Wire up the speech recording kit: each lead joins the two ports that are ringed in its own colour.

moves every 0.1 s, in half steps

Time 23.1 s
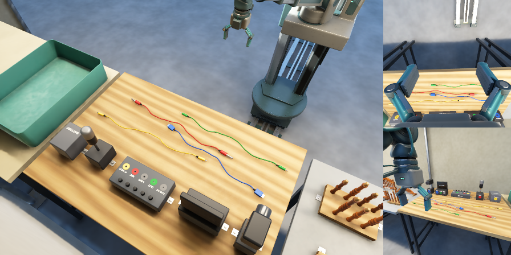C556 R550675485500600500587500450096e568627499

hold
B503500500
B511500500
B523500500
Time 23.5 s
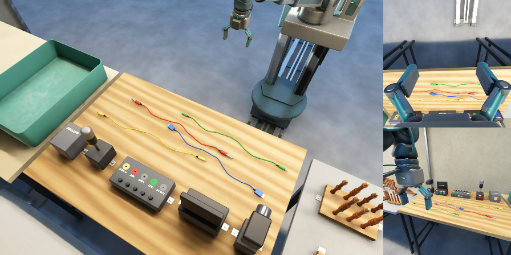C556 R549675483500600500587500450096e568627498

B535500500
B545500500
B553500500
B560500500
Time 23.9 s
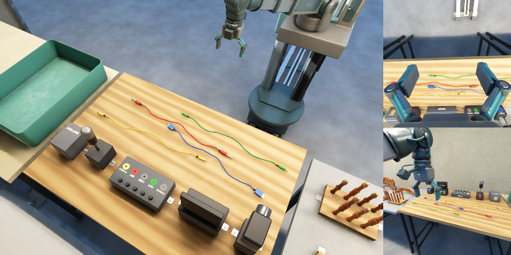C556 R539675466500600500587500450096e559627483

B565500500
B568500500
B568500500
B567500500
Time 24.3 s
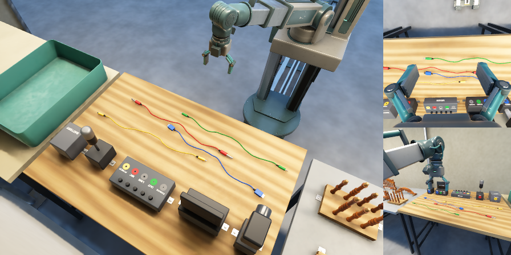C556 R526675444500600500587500450096e545627458

B564500500
B559500500
B551500500
B542499500
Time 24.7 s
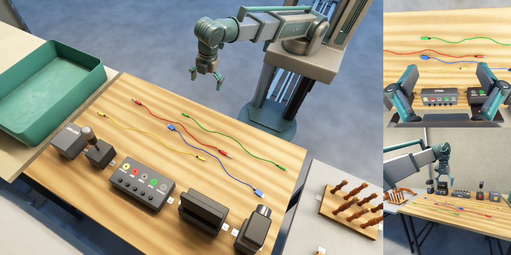C556 R512675420500600500587500450096e532627436

B532499500
B521500500
B510501500
hold
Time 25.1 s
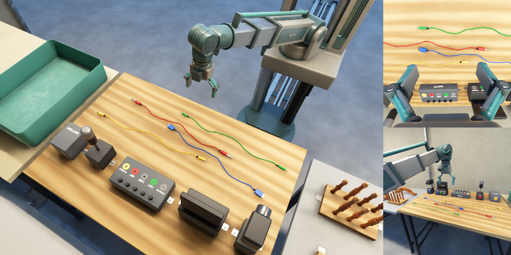C556 R508675413500600500587500450096e527627427

hold
hold
hold
R485500501499508503500
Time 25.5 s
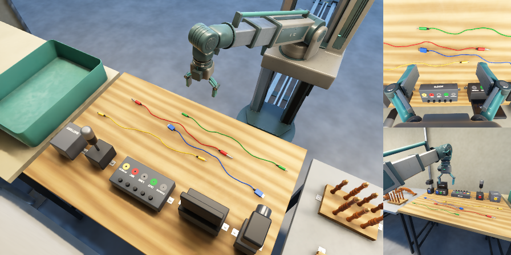C556 R509675413500600500587500450096e527627428

R464502505498516505500
R427506511497528508500
R396512516497536511500
R371520520496542513500
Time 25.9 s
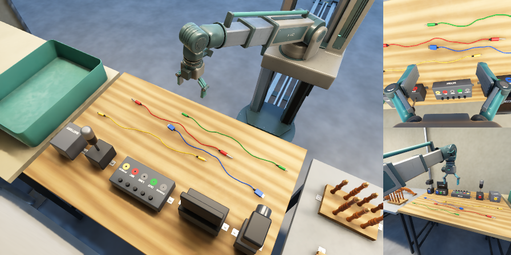C556 R497676415495600499578503437096e521627429

R361526523497546515500
R356530523497546515500
R356534523497546515483
R356536523497546515500
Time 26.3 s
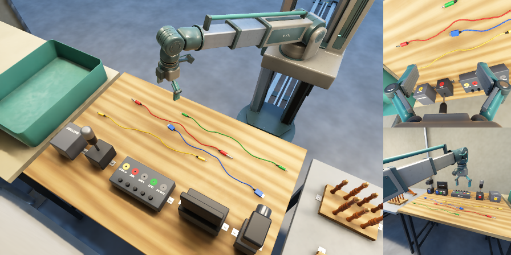C556 R476681418488599499561507421096e503631431

R356540523495546516466
R356542523495546516500
R359546524495546516460
R359548524497546515466
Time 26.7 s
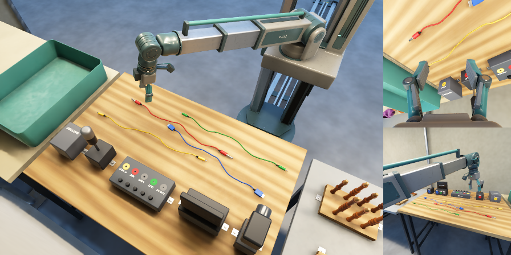C556 R450688423479598501535509407059e486637433

R361550523496546513462
R361552523497546515500
R363556522495546516500
R364558521495546516500
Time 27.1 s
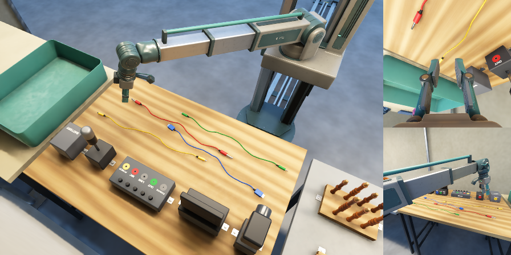C556 R427697426472596505508508401028e468645433

R365562523497546515500
R367566522497546515500
R372572522496546513500
R381578519495546516500
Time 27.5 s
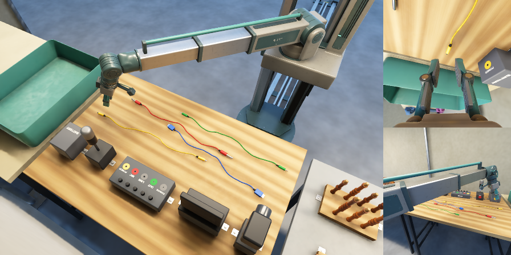C556 R405708430467594511481505402028e450655433

R395582519496544513500
R423574513496540513500
R450562508498536513500
R475540504498526510500
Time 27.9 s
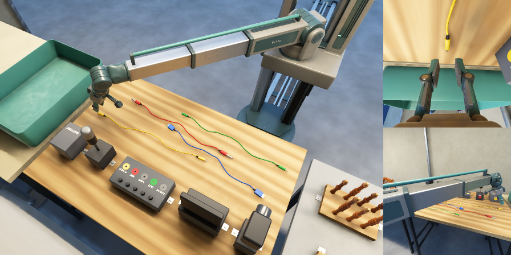C556 R393720432463591518459501409028e437667431

R490524503498516505500
hold
hold
hold
hold
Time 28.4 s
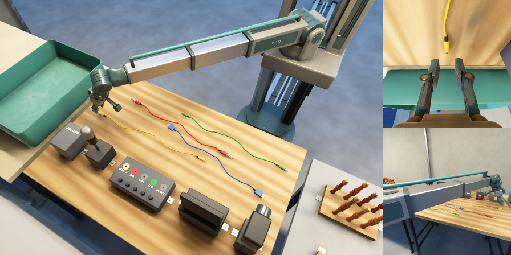C556 R392722432463591519455500411028e437671431

R502514499
R501530497500502500500
R501546497
R499552498
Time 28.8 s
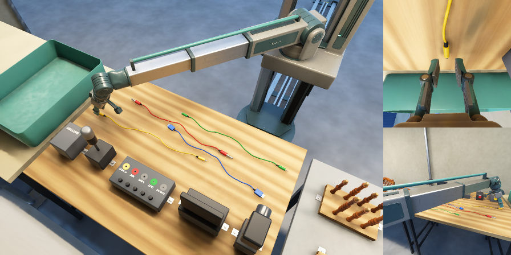C556 R392727432463591519454500411028e437674430

R500548500
R502540499
R502526499
hold
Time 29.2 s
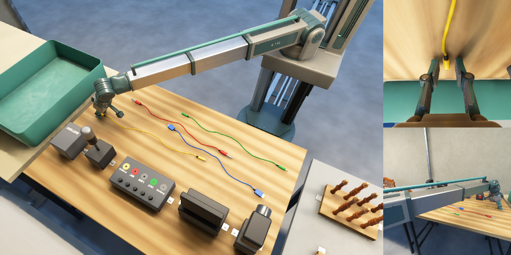C556 R392733432463591519454500411028e437680430

hold
R500500500500500500472
hold
hold
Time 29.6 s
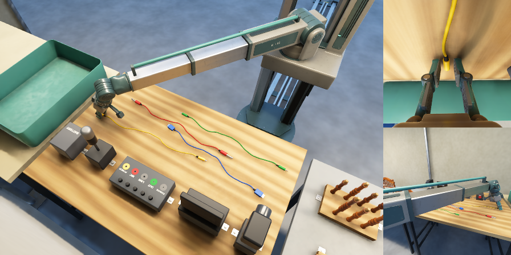C556 R392733432463591519454500411018e437681430

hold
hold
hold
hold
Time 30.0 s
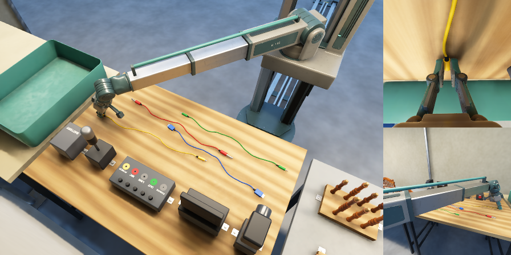C556 R392733432463591519454500411011e437681430

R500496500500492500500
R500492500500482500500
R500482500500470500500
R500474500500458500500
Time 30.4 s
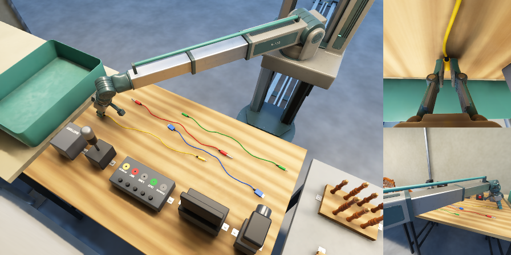C556 R392732432461591515464500407011e437680432

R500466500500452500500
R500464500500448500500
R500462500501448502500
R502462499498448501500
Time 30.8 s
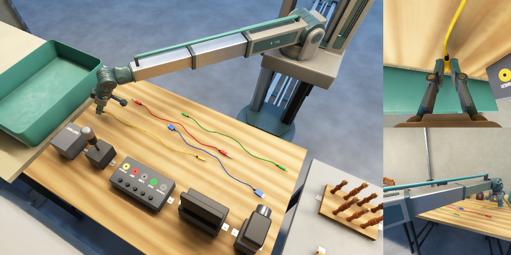C556 R392726432458591504492500400012e439675437

R503460501498448501500
R502464499500448500500
R496474493500448500500
R493486481500448500500
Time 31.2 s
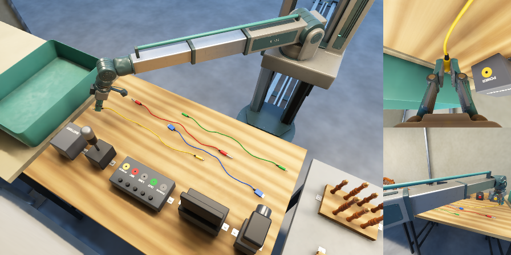C556 R393721431459591492518500402011e440669444

R488498472500448500500
R486506469500448500500
R483512468500448500500
R483514468500448500500
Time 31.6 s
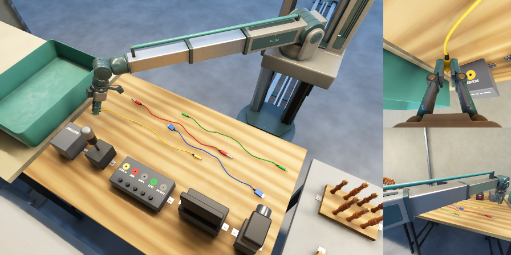C556 R390721426463591479549500413011e435670445

R483516468500448500500
R483514468498448501500
R484514470498448501500
R485512472500450500500
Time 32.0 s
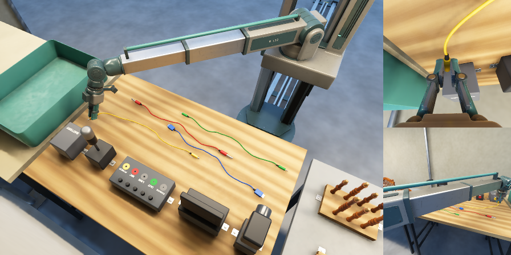C556 R388723422470591470570500428011e429672446

R490510476500452500500
R493506481500458500500
R496504488500470500500
R496502493500482500500
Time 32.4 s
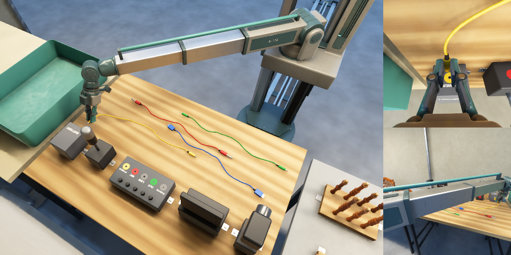C556 R386725418478591464586500448011e423673446

hold
hold
R500500500
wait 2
R494500489505500497500
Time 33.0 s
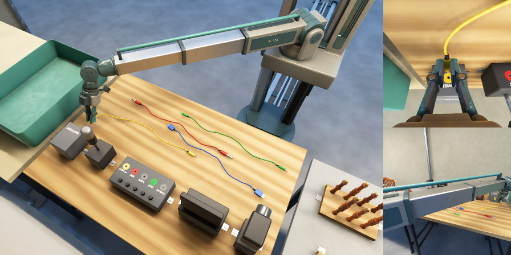C556 R386725418479591463587500450011e422673446

R489500479512500494500
R485498467516498492500
R482498462518498491500
R481498465
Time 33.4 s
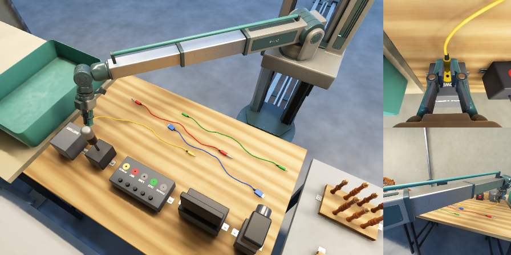C556 R384725413483594471587500451011e418671438

R481500467
R483500473
R488500477
R493500486
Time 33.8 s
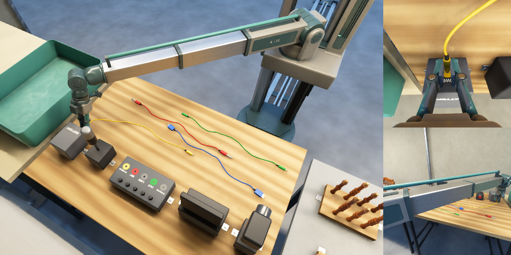C556 R381725409484595473587500451011e414671433

R495500491
hold
hold
R494500488
R490500481
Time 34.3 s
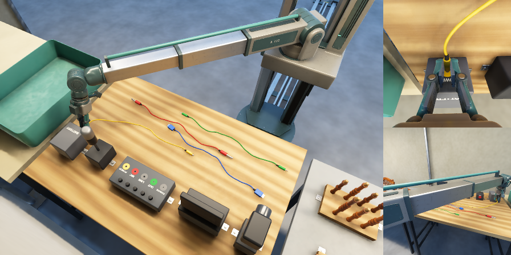C556 R381725408485595473587500451011e413671432

R485500476
R483500473
R484500474496500502500
R488500481
